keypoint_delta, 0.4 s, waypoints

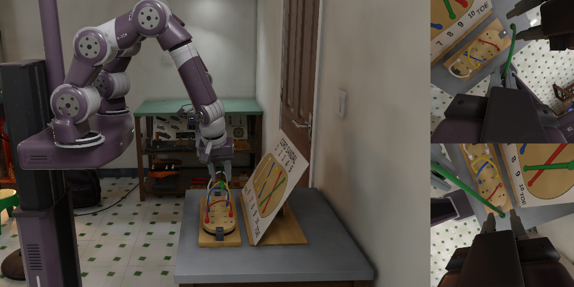R 14 409 1085, 14 94 32, 98 -10 -14, 34. L -41 367 1180, 1 96 -28, -71 -19 -68, 12. Base. Camera 1433, 0 27 96, 100 1 0

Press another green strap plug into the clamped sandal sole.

R502515506500500499500500500 L500500500508502508492498492 B500500500
